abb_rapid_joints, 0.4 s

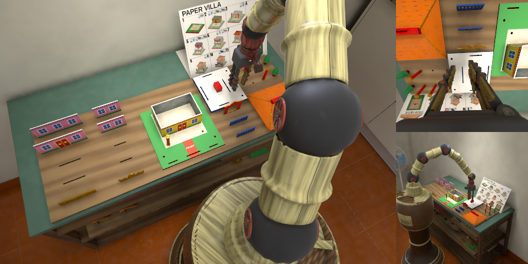R joints 53 32 31 82 1 35 -29, 402 -483 142, 0 1 -100, 42 91 1, 36. Torso joints 329. Base. Camera 121 173 984, 27 -39 -88, -76 -65 6
MoveAbsJ [52.8,31.6,31.0,82.3,1.0,35.1,-28.8], vmax, fine, tool0;
g_MoveTo 35.6;
Set_torso [329.0];
Set_base [0.0,0.0,0.0];

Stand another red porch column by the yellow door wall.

MoveAbsJ [59.1,41.6,25.6,69.9,0.2,42.5,-34.6], vmax, fine, tool0;
Set_base [0.2,0.1,0.0];
